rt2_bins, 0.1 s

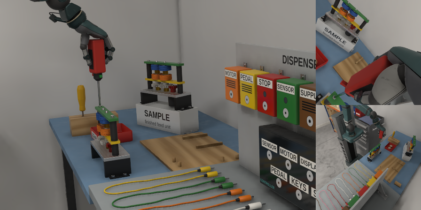R 508 80 1148, 1 1 -100, 99 13 1, 36, tips 15 22 124, 21 72 125, 5 74 125. Base. Camera 59 -1483 1320, 38 90 -20, 92 -40 -6

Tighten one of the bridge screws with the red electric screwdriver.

0 128 128 128 128 128 128 198 128 128 128 128 128 128 128 128 128 128 128 128
